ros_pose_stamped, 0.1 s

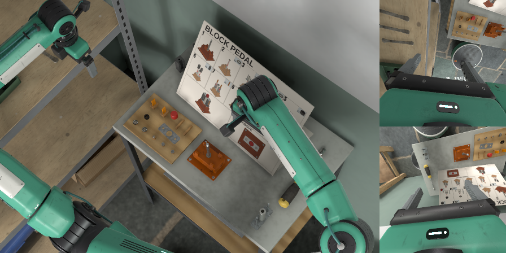R 541 62 372, 0 0 -100, 0 100 0, 110. L 394 554 390, 1 0 -100, 0 -100 0, 110. Base. Camera 24 -303 1857, 26 31 -91, 66 -75 -7
right_pose: {position: {x: 0.5410, y: 0.0620, z: 0.3722}, orientation: {x: 0.000, y: 1.000, z: 0.000, w: 0.002}}
right_gripper: {position: 0.1100}
left_pose: {position: {x: 0.3940, y: 0.5544, z: 0.3904}, orientation: {x: -1.000, y: 0.000, z: -0.003, w: 0.000}}
left_gripper: {position: 0.1100}
base: {forward: 0.0000, left: 0.0000, turn_left: 0.000}

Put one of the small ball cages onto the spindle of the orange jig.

right_pose: {position: {x: 0.5473, y: 0.0638, z: 0.3686}, orientation: {x: 0.000, y: 1.000, z: 0.000, w: -0.001}}
left_pose: {position: {x: 0.4003, y: 0.5563, z: 0.3872}, orientation: {x: -1.000, y: -0.001, z: 0.000, w: 0.000}}
base: {forward: 0.0299, left: 0.0103, turn_left: 0.000}
